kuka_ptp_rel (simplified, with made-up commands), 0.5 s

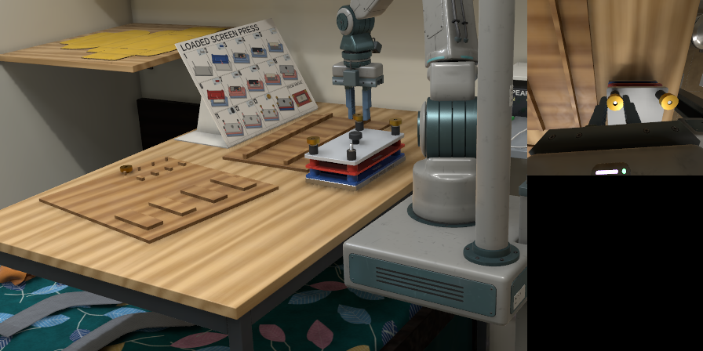R joints 66 25 35 109 -18 52 63, 425 -291 946, 0 0 -100, -100 -9 0, 27. Torso joints 480. Base. Camera -539 1342 1461, 58 -75 -33, -80 -59 -7

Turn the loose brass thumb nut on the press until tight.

PTP_REL {A1 -10.22, A2 -1.86, A3 -13.04, A4 -0.33, A5 7.26, A6 -0.93, A7 50.16}
GRIP(1.1)
